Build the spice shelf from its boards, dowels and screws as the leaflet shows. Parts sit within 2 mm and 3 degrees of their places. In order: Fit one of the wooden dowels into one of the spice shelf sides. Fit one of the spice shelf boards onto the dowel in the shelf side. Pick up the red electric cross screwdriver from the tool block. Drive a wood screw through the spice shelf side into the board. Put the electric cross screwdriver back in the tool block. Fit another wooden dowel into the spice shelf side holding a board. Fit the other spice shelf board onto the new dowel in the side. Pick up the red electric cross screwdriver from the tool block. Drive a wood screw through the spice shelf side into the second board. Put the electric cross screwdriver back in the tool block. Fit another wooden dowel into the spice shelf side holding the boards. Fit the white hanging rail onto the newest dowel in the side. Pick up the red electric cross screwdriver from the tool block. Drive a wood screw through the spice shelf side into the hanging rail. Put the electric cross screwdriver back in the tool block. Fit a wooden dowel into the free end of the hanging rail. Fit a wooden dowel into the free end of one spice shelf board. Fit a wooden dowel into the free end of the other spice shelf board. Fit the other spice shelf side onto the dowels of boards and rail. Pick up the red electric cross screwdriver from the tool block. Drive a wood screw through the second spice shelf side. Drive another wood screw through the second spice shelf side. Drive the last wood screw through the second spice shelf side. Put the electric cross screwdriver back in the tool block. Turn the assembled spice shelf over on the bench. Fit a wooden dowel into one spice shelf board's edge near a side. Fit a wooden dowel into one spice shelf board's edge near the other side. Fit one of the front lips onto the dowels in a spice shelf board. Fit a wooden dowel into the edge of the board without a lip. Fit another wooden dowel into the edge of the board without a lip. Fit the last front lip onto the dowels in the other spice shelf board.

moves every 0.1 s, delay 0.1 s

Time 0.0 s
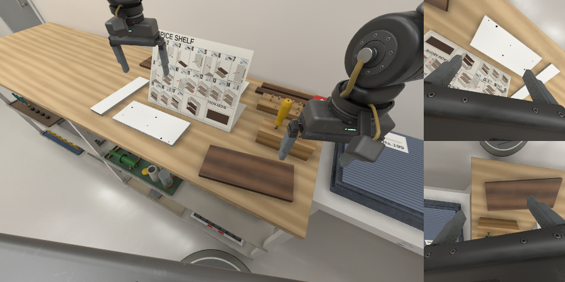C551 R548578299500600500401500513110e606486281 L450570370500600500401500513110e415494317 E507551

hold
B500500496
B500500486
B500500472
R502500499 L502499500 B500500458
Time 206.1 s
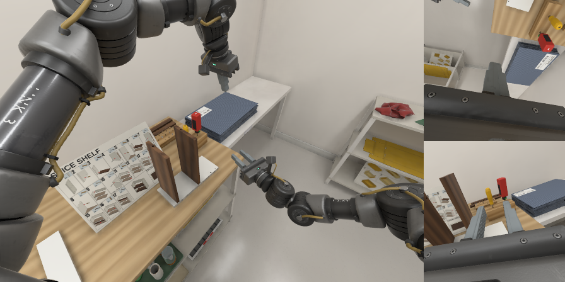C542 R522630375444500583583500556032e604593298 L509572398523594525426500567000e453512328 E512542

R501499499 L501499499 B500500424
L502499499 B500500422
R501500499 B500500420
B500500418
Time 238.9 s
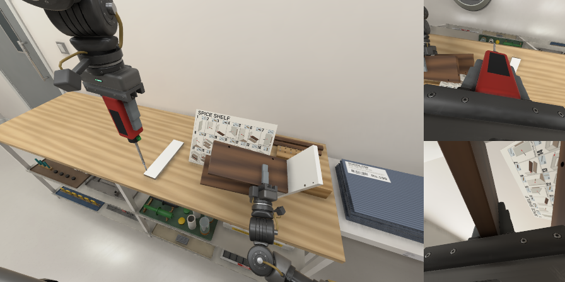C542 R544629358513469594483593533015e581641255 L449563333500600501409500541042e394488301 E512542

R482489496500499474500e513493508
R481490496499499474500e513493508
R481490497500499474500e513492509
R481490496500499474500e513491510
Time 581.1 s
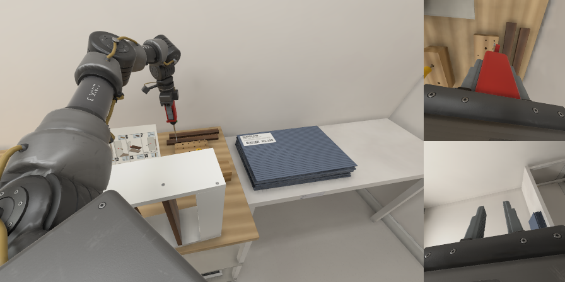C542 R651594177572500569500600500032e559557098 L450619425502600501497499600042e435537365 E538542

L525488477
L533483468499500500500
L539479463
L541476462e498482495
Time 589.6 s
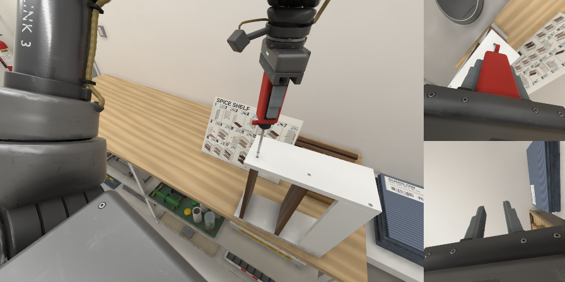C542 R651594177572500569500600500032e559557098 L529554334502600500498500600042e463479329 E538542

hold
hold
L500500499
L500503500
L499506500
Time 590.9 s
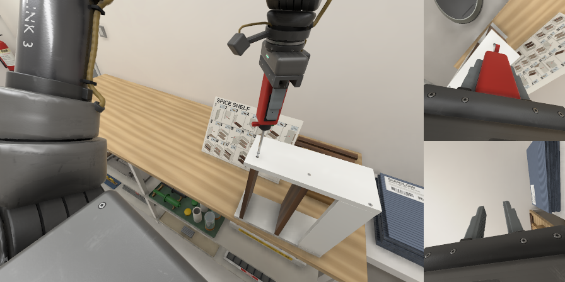C542 R651594177572500569500600500032e559557099 L529555334502600501498499600042e463480329 E538542

hold
hold
hold
hold
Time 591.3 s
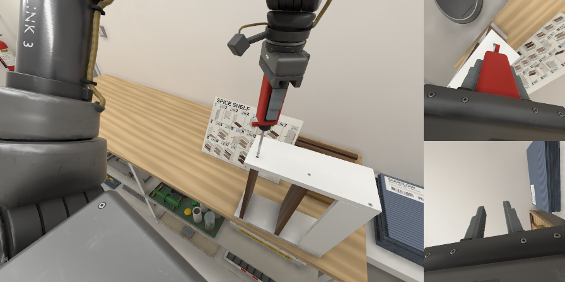C542 R651594177572500569500600500032e559557099 L529555334502600501498499600042e463480329 E538542

hold
L500506500
L500509500
L500511501
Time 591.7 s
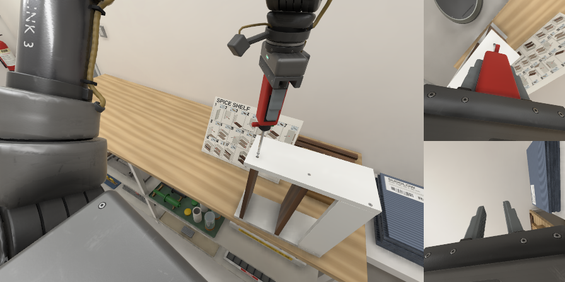C542 R651594177572500569500600500032e559557099 L529555334502600502498498600042e463480330 E538542

L500512501
hold
L500513502
L500513502
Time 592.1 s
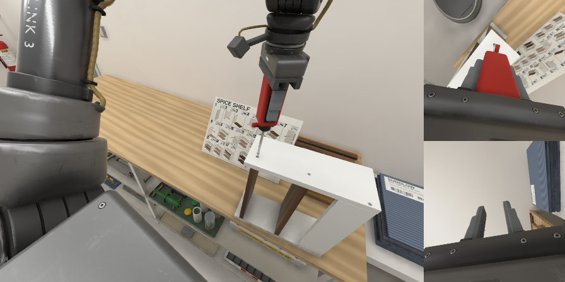C542 R651595177572500569500600500032e559557099 L529556335502600502498498600042e463480330 E538542

L500513502
hold
L501513502
L501513502
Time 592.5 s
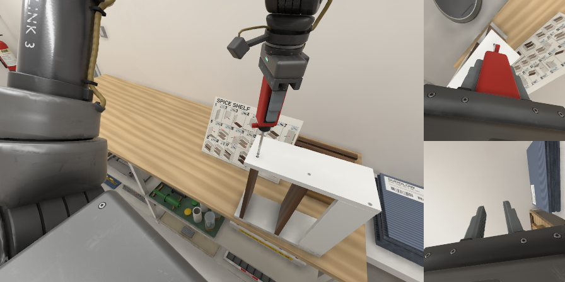C542 R651594177572500569500600500032e559557099 L529556335502600502498498600042e463480331 E538542

L500513502
L500513502
L500513502
L500513502
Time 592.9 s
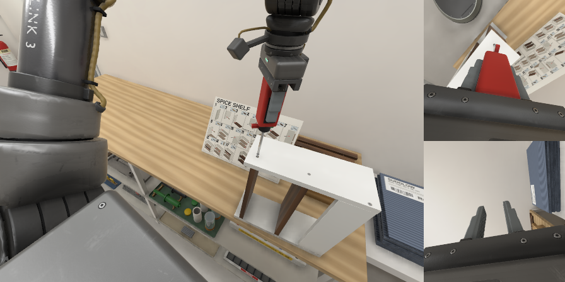C542 R651594177572500569500600500032e559557099 L529556335502600502497498600042e463481331 E538542

L500513502
L501514501
hold
hold
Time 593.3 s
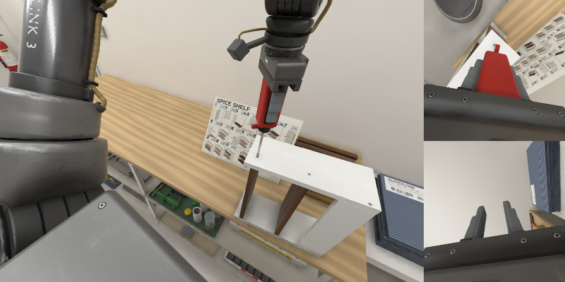C542 R651594177572500569500600500032e559557099 L529557335502600502497498600042e463481331 E538542

L500513502
L500513502
L500514502
hold
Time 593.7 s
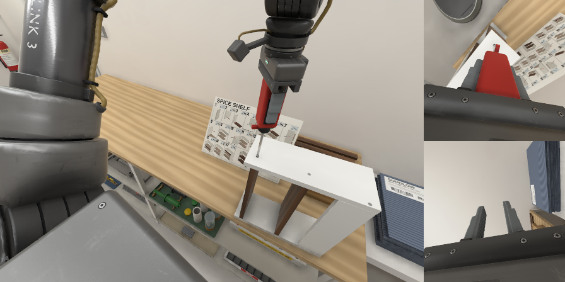C542 R651594177572500569500600500032e559557099 L529557335502600502497498600042e463481331 E538542

hold
hold
L501514502
hold
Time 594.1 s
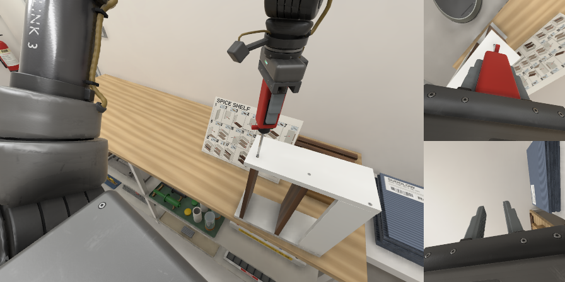C542 R651594177572500569500600500032e559557099 L529557335502600502497498600042e463481331 E538542

hold
hold
L500514502
hold
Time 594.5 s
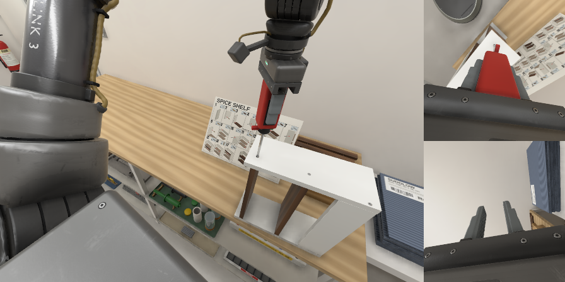C542 R651594177572500569500600500032e559557099 L529558335502600502497498600042e464481332 E538542

hold
hold
L501514502
hold
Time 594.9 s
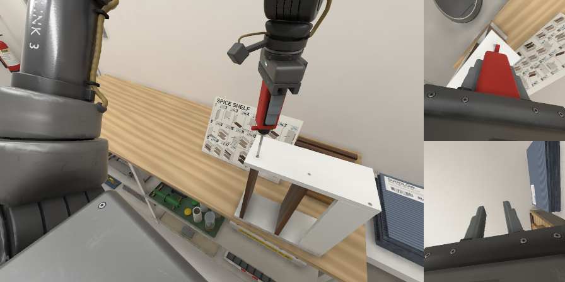C542 R651594177572500569500600500032e559557099 L529558335502600502497498600042e463481332 E538542

hold
hold
L500514502
hold
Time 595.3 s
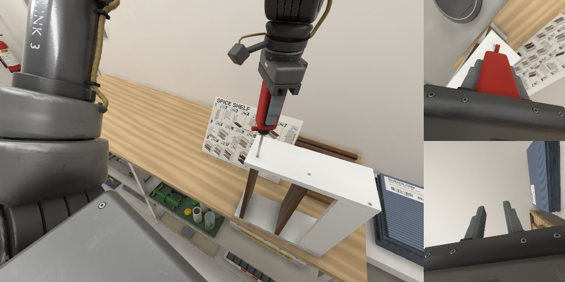C542 R651594177572500569500600500032e559557099 L529558335502600502497498600042e464482332 E538542

hold
hold
hold
L501513501
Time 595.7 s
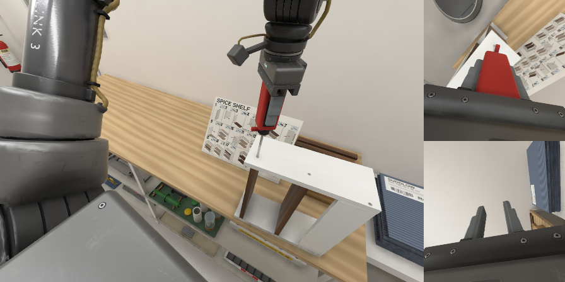C542 R651594177572500569500600500032e559557099 L529559335502600502497498600042e463482332 E538542

hold
L500513501
hold
hold
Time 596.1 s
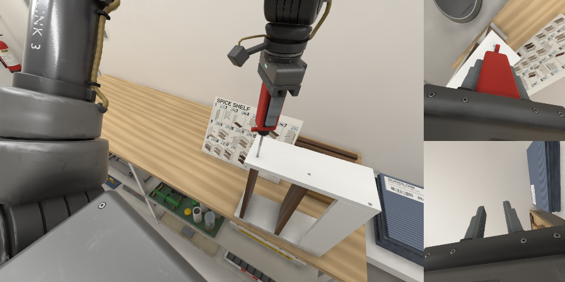C542 R651594177572500569500600500032e559557099 L529559335502600502496498600042e463482332 E538542

hold
L501514502
L501515502
hold
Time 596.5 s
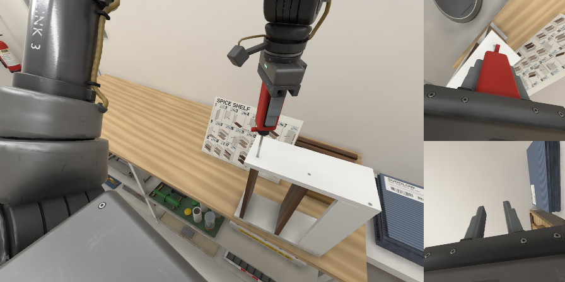C542 R651594177572500569500600500032e559557099 L529559335502600502496498600042e464482332 E538542

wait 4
L500514502
L500512502498502501500
L500507502
L500502502499501502500
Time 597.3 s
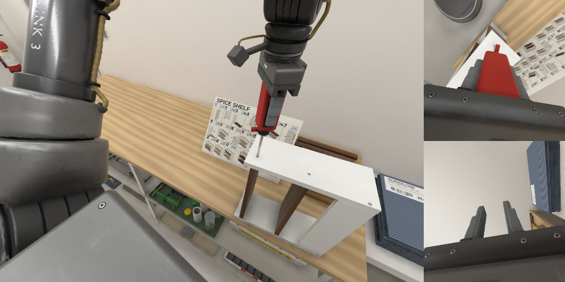C542 R651594177572500569500600500032e559557099 L529559335502600502496498600042e464482332 E538542

L500493502
L499485501
L498481500502500500500
L498485499
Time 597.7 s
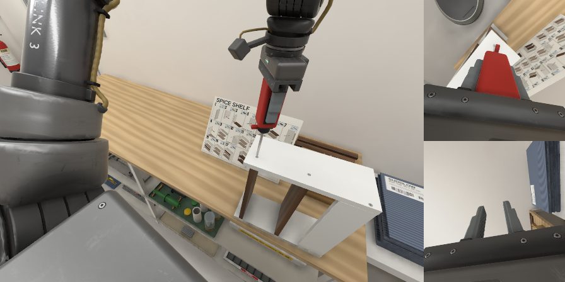C542 R651594177572500569500600500032e559557098 L529556334500600501497499600042e463480329 E538542

L500492499
hold
hold
L500500501
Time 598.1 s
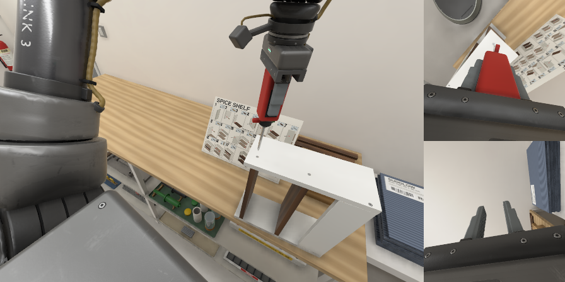C542 R651594177572500569500600500032e559557098 L529553334501600502497498600042e464479328 E538542

hold
hold
hold
L499499499
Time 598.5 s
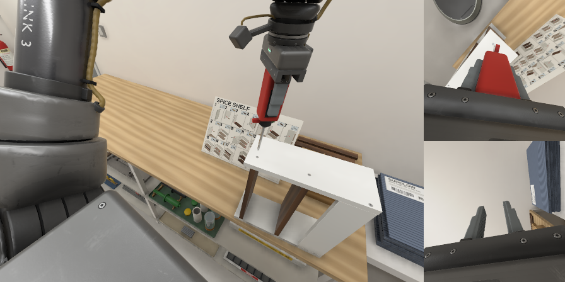C542 R651594177572500569500600500032e559557098 L529553335501600502497498600042e464479328 E538542

hold
hold
hold
L499499499 B500500499
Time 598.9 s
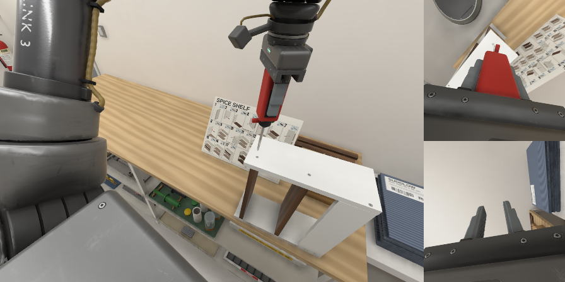C542 R651594177572500569500600500032e559557098 L528553334501600502497498600042e463479328 E538542

B503500491
B508500477
L502500500 B513500461
R502501500 B517499447
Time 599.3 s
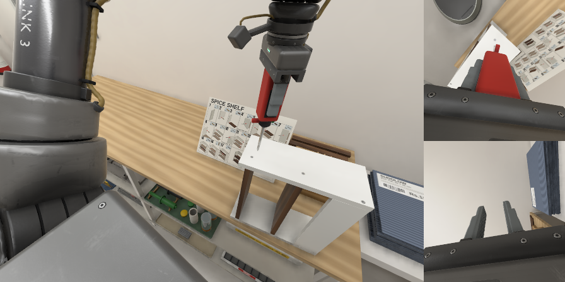C542 R651594177572500569500600500032e560557099 L529552334501600502497498600042e464479328 E538542

R502501499 B521499436
R501501498 B523499432
L501499499 B523499431
B522499433
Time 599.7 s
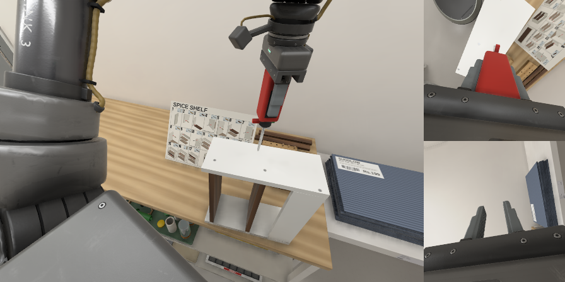C542 R651594176572500569500600500032e561557099 L529553334501600502497498600042e460479326 E538542

R499500499 B519499441
B516499453
R499500500 B511499467
B505500485
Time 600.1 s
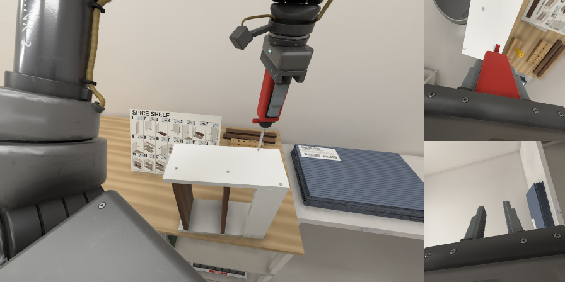C542 R650595176572500569500600500032e558557098 L529553334500600502497498600042e463479327 E538542

R498499501 L496498500
hold
hold
hold
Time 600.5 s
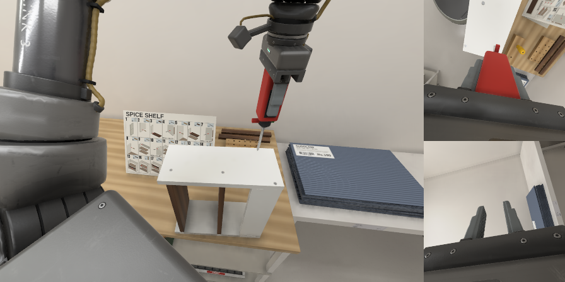C542 R651594177572500569500600500032e559557098 L528553334501600502497498600042e464479328 E538542

hold
hold
L500499499
hold
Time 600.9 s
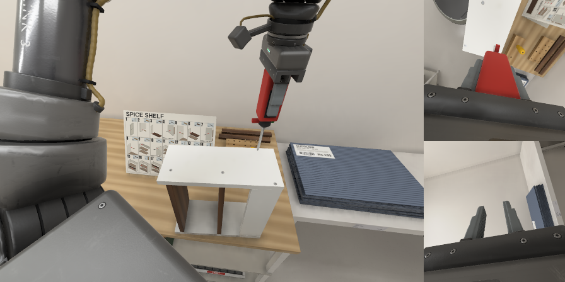C542 R650595177572500569500600500032e559557098 L528553334501600502497498600042e463479328 E538542

hold
hold
L500497506500504500500
L501495514501510501500
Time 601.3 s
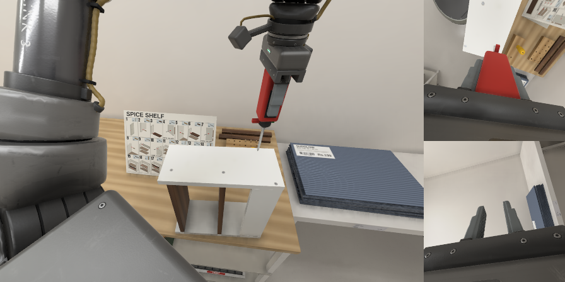C542 R650594177572500569500600500032e559557098 L528552335501600502499498600042e463479328 E538542

L504493527502519502500
L509493537503527503500
L517501541503531503500
L524511540503533503500
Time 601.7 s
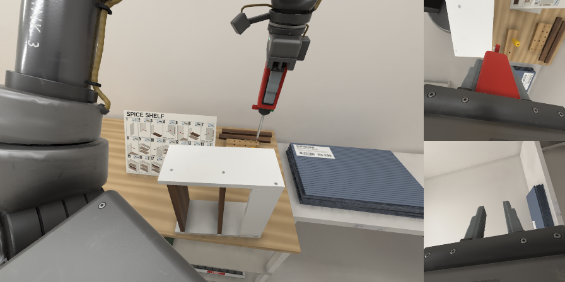C542 R651594177572500569500600500032e559557098 L531550346499600504526496596042e468478325 E538542

L528526536503534503500
L530537532503535503500e538526514
L527544525502533503500e534533521
L524547520500530503500e529536523
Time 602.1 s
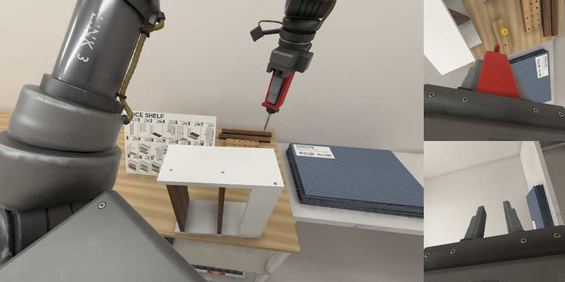C542 R650594177572500569500600500032e559557098 L542562360497600508568496573042e482484327 E538542

L521549517499527502500e524536523
L519551514499526502500e522537521
L518554513498525501500e519541521
L518556512497524500500e519546521
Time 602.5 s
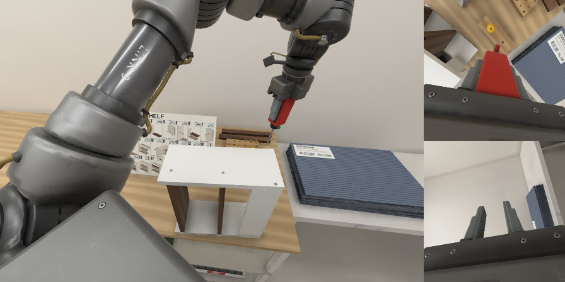C542 R650595177572500569500600500032e559557098 L551585368497600508592500539042e495504338 E538542

L516556511496522500500e518546518
L514555511496520499500e516544515
L513553510496518499500e513546513
L512550509496516498500e515547510
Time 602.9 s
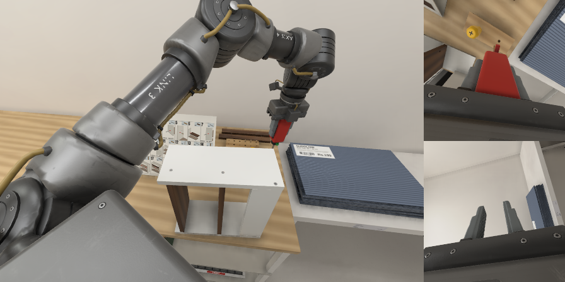C542 R650594177572500569500600500032e559557098 L557605372498600503599501514042e501517343 E538542

L509539506497512498500
L505525503498507499500
L502511501
L501502499500501499500
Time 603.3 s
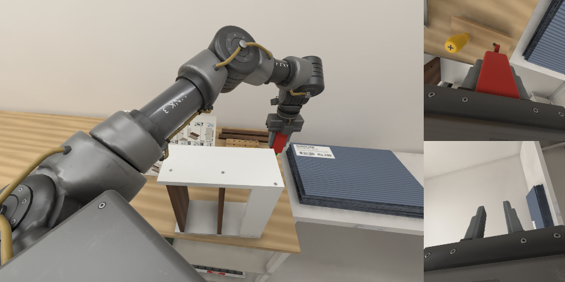C542 R650594177572500569500600500032e559557098 L560619374500600499600500499042e505532345 E538542

L500499499
hold
hold
hold
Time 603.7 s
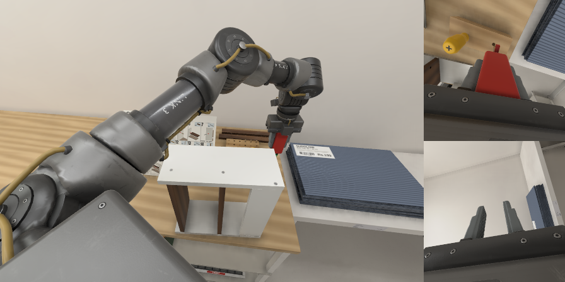C542 R651594177572500569500600500032e559557098 L560620374501600499600499499042e506533346 E538542

hold
L500499500
hold
hold
L500500500
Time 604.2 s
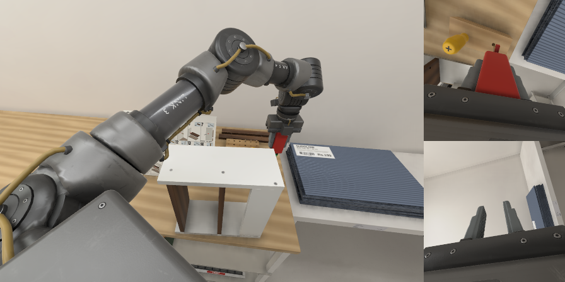C542 R650594177572500569500600500032e559557098 L560620375501600499600499499042e506533346 E538542

L499501500
L498504500
L498506500
L499508500e502511502
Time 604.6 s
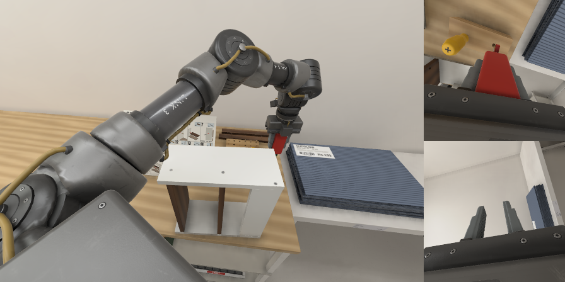C542 R650594177572500569500600500032e559557098 L560621375500600499600499499042e505533346 E538542

L499509500
L499510500
L499510500
L500509500
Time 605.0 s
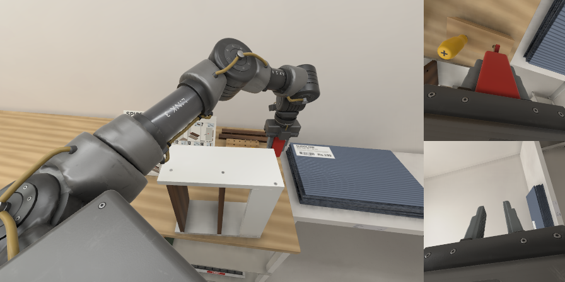C542 R650594177572500569500600500032e559557098 L559626375501600499600499499042e505537347 E538542

L500511500
L500514501
L500516501
hold
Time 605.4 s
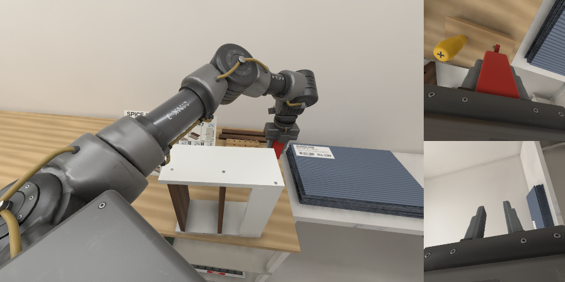C542 R650594177572500569500600500032e559557098 L559630375500600499600500499042e506541347 E538542

hold
hold
hold
hold
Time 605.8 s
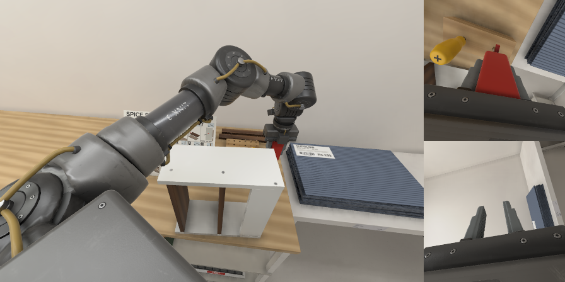C542 R651594177572500569500600500032e559557099 L559630375501600499600499499042e506541348 E538542

L501503501
L500507501
L500512500
L500514500
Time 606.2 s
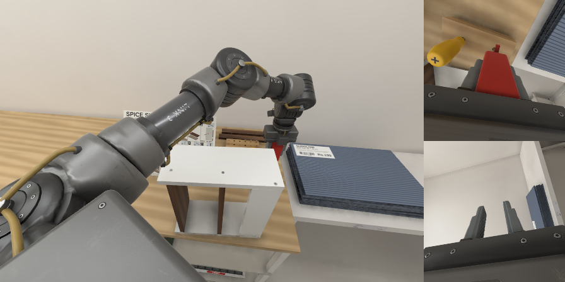C542 R650594177572500569500600500032e559557098 L559632374500600498600500499042e506542347 E538542

L500514500
L500512500
L500508500
L500504500
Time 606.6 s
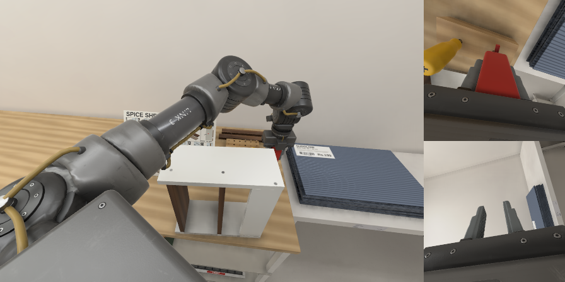C542 R650594177572500569500600500032e559557098 L559638374500600499600500499042e507546348 E538542

L499502500
hold
hold
hold
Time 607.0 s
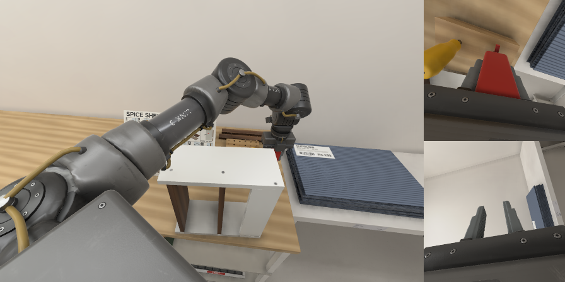C542 R650594177572500569500600500032e559557098 L559639374501600499600499499042e507547348 E538542

L500499501500500500524
hold
hold
hold
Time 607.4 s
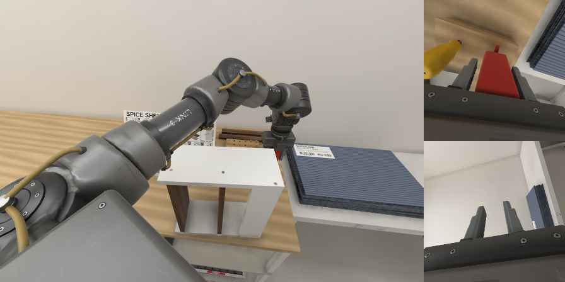C542 R651594177572500569500600500032e559557098 L559639375501600499600499499065e507547348 E538542

hold
L500497500
L500491499
L500479499
L500469500
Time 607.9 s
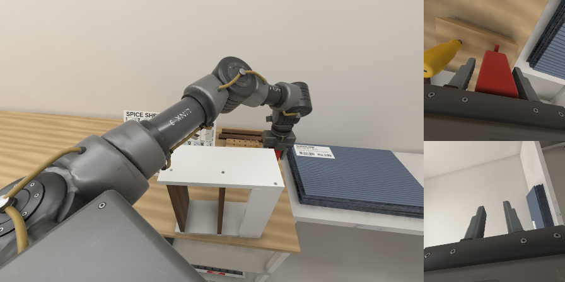C542 R650594177572500569500600500032e559557098 L559636374501600499600499499066e506544348 E538542

L499458501
L498454501501502500500
L494453505504505499500
L489456511508509497500
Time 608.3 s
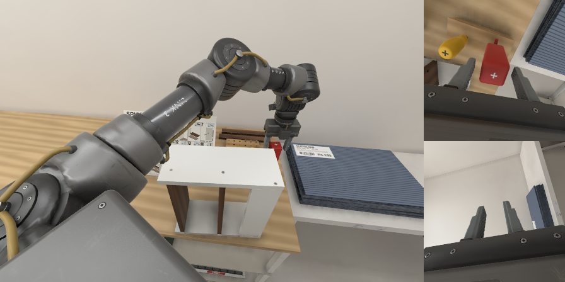C542 R650594177572500569500600500032e559557098 L559622375501600500600499498066e505536347 E538542

L482460519514515495500
L475462526519520494500
L469469531521522495500e445466513
L467478531520521496500
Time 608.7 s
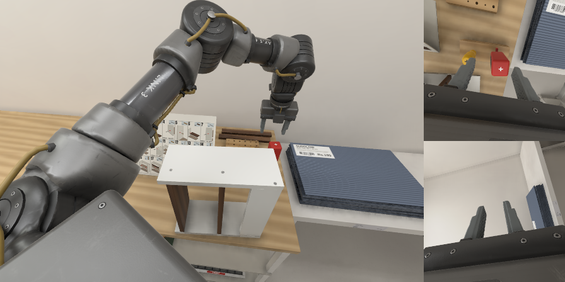C542 R650594177572500569500600500032e559557098 L551603383510597520596496474066e484518353 E538542

L473489525516516497500e456491512
L482496517511511498500e469503511
L492500509506505500500e483506507
L497501504e495503503
